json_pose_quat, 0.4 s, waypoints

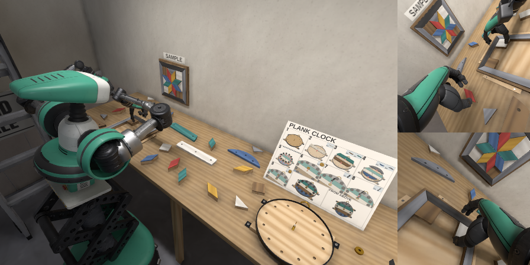R 456 152 88, 1 -1 -100, 100 2 1, 65, tips 15 7 125, 24 87 125, 6 87 125, -10 40 66, -22 40 59. L 405 417 186, 1 -1 -100, -86 51 -1, 36, tips 15 -21 125, 24 -72 126, 6 -72 125, -10 -40 66, -22 -40 59. Base. Camera -167 -860 764, 63 53 -57, 65 -76 2
{"right": {"position": [0.456, 0.152, 0.088], "rotation": [0.004, 0.702, 0.712, 0.000], "gripper": 0.065, "thumb": [0.015, 0.007, 0.125], "index": [0.024, 0.087, 0.125], "middle": [0.006, 0.087, 0.125], "ring": [-0.010, 0.040, 0.066], "little": [-0.022, 0.040, 0.059]}, "left": {"position": [0.405, 0.417, 0.186], "rotation": [0.000, 0.495, -0.869, 0.006], "gripper": 0.036, "thumb": [0.015, -0.021, 0.125], "index": [0.024, -0.072, 0.126], "middle": [0.006, -0.072, 0.125], "ring": [-0.010, -0.040, 0.066], "little": [-0.022, -0.040, 0.059]}, "base": [0.000, 0.000, 0.000]}

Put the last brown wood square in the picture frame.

{"right": {"position": [0.455, 0.151, 0.089], "rotation": [0.008, 0.702, 0.712, 0.007], "thumb": [0.015, 0.006, 0.125], "index": [0.024, 0.086, 0.125], "ring": [-0.010, 0.040, 0.065], "little": [-0.021, 0.040, 0.059]}, "left": {"position": [0.404, 0.415, 0.186], "rotation": [-0.003, 0.494, -0.870, 0.003], "gripper": 0.037, "middle": [0.006, -0.073, 0.126], "ring": [-0.010, -0.040, 0.065], "little": [-0.021, -0.039, 0.059]}, "base": [-0.004, -0.101, 0.000]}
